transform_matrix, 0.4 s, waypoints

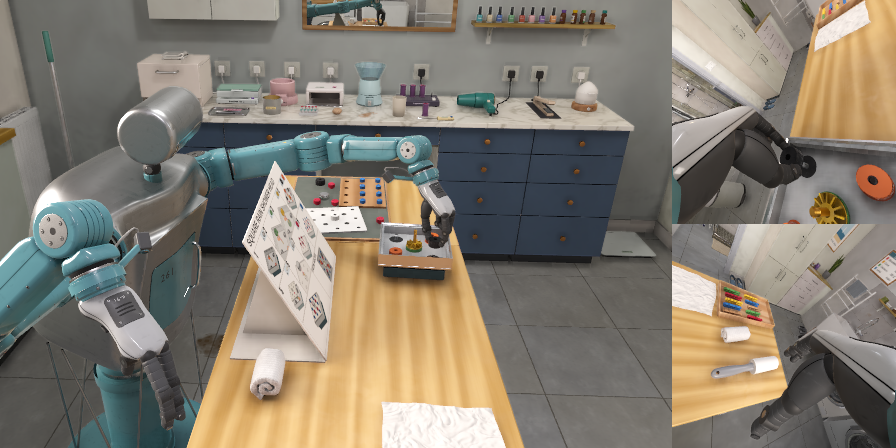R 466 -553 1072, 0 0 -100, 87 -50 0, 96, tips 15 -12 123, 21 106 124, 4 106 125. L 747 234 933, 0 0 -100, -81 58 0, 14, tips 15 -26 124, 15 -66 126, 7 -44 63. Base. Camera 836 -1047 1588, -23 87 -44, 97 26 1
right matrix: 0.501 0.865 0.000 0.466 0.865 -0.501 -0.001 -0.553 -0.001 0.000 -1.000 1.072; gripper: 0.096; thumb: 0.015 -0.012 0.123; index: 0.021 0.106 0.124; middle: 0.004 0.106 0.125
left matrix: -0.583 -0.813 -0.001 0.747 -0.813 0.583 -0.003 0.234 0.003 -0.001 -1.000 0.933; gripper: 0.014; thumb: 0.015 -0.026 0.124; index: 0.015 -0.066 0.126; middle: 0.007 -0.044 0.063
base: 0.000 0.000 0.000

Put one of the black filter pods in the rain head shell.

right matrix: 0.501 0.865 0.000 0.465 0.865 -0.501 -0.001 -0.553 -0.001 0.000 -1.000 1.072
left matrix: -0.590 -0.808 -0.001 0.746 -0.808 0.590 -0.002 0.234 0.003 0.000 -1.000 0.914; gripper: 0.000; thumb: 0.016 -0.041 0.120; index: 0.017 -0.051 0.121
